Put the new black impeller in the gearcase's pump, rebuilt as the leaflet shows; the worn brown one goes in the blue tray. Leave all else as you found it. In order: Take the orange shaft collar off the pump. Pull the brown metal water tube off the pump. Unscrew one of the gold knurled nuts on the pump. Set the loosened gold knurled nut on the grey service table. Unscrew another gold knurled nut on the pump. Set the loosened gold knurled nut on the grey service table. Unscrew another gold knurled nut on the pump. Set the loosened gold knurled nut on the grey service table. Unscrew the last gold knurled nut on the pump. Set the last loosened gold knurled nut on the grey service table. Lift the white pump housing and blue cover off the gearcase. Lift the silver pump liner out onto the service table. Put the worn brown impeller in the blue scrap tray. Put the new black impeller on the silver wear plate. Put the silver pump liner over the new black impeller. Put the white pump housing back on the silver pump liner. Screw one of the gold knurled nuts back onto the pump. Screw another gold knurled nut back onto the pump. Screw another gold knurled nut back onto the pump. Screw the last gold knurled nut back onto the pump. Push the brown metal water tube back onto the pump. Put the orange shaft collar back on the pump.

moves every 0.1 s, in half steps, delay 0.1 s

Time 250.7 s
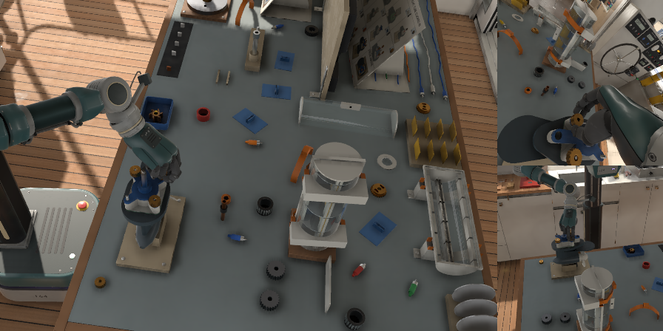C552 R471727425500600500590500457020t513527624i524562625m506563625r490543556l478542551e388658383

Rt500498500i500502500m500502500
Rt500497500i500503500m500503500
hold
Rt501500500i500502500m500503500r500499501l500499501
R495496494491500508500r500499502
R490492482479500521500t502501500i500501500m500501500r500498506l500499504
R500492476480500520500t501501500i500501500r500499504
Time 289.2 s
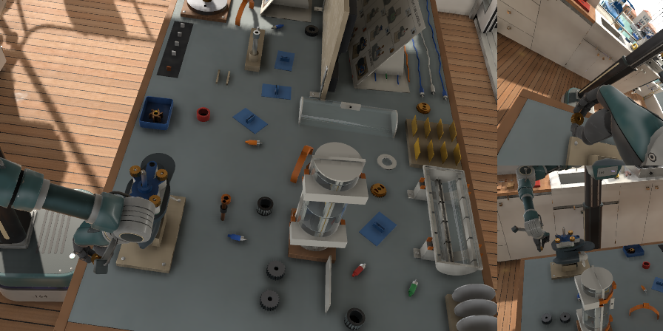C552 R439755387500600499407500536019t515530624i524563625m506564625r490541557l479540552e391673385

R507394518
R510396521500498500500r499501499l500501499
R518408530500492500500e513478502
R530424543501484502500
R542448561501470502500r500501499l500501500
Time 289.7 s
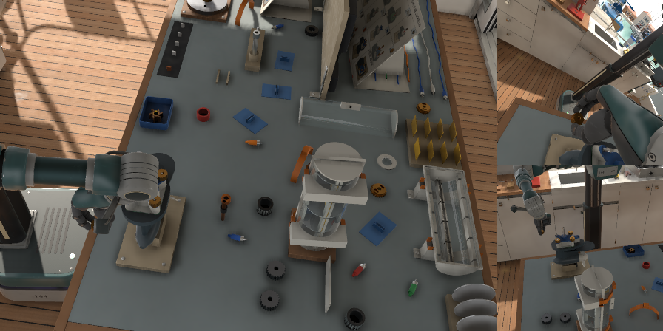C552 R442728392501600500406501533018t515531624i524563625m506564625r490542556l478541551e389666383

R553474576500458500500
R545498567498464501500
R528516545498476501500
R510518521500488500500
hold
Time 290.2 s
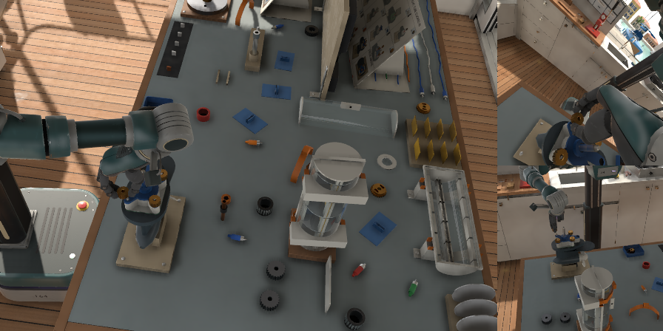C552 R454723408499600500400499505018t515531624i524563625m506564625r490543556l478542551e403662390

hold
hold
hold
hold
hold
R498498504
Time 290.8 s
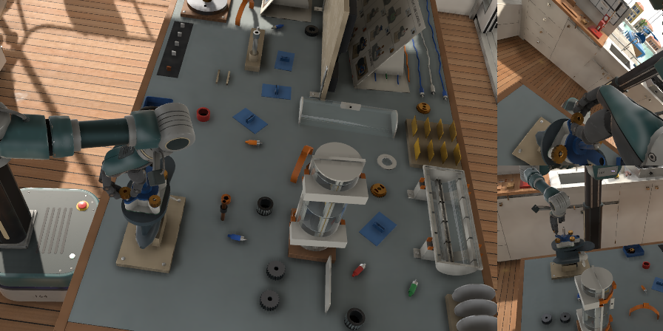C552 R454724408500600500400500503018t515531624i524563625m506564625r490543556l478542551e404662390

hold
Ri498491497
hold
hold
R498500504t501510497i498494498m500495498r500501500
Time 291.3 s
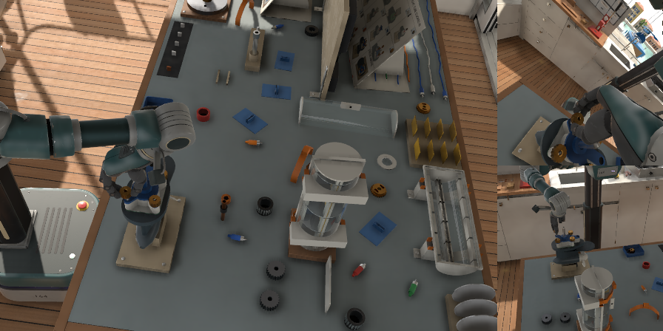C552 R454724408500600500400500504018t515530624i524563625m506564625r490543556l478542551e404662391

R500502506
R500506506i499494498
R498508504
R497510503
R498508501500498497500
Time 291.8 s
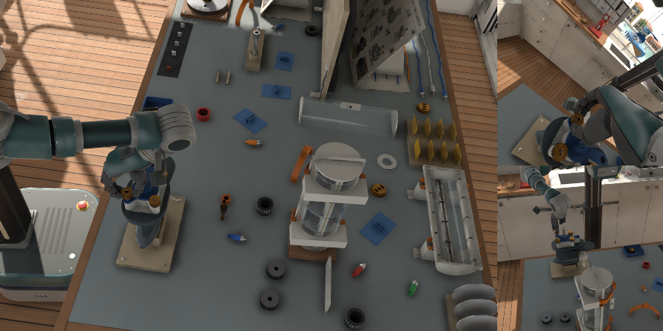C552 R455726409499600500400499504019t515530624i524563625m506564625r490543556l478542551e405663391

R498504501
R497500503500500500500
hold
hold
R497502503
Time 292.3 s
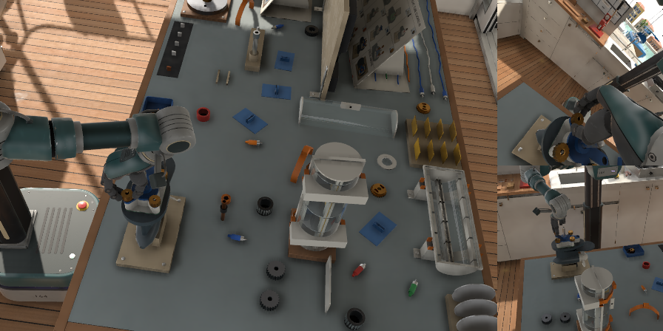C552 R455727409500600500400500503019t515530624i524563625m506564625r490543556l478542551e404663391

R497506503500508500500
R497506503499546498500
R498502501500580497500
R498502501502562499500e486490491
Rt502512497i498493498m500494498
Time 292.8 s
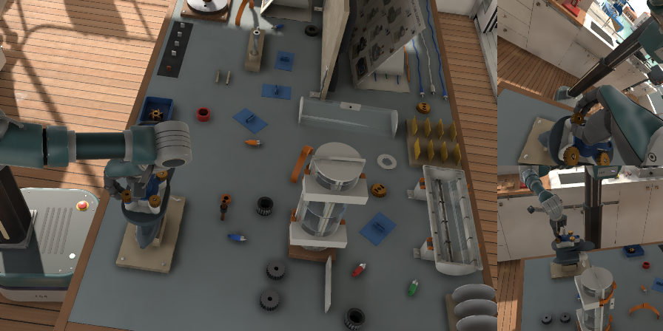C552 R454728409500600500408500540018t514530624i524563625m506564625r490543556l478542551e402664390

R498500504500504500500t503514496m500493498
Rt504516496i498492498
hold
Rt502512497i499494498m500495498
Rt500504499i500498499m500498499
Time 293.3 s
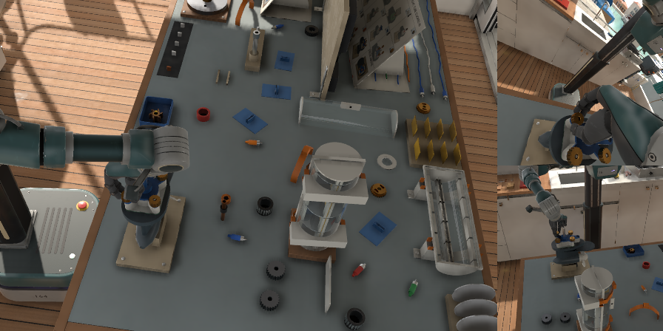C552 R454728409500600500410500544018t515530624i523563625m506563625r490543556l478542551e402662389

Rt499499500i500501500m500501500
Rt500498500i500501500m500501500
Rt500498500i500502500m500502500
R498500501
R498498504502500496500
R502494514512500487500
R501492526520498477500
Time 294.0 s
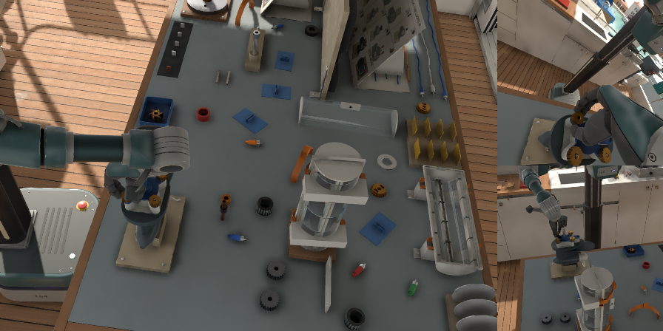C552 R455728409501600501410500544024t515527624i524566625m507566625r490543556l478542551e401662389

R489494530515498484500i499498500
R476498524506500495500r500499501l500499501
R464500483i500501500m500501500r500500503l500500503
R466500442t500499500r500499504l501498505
R492500433t505501500r500499504
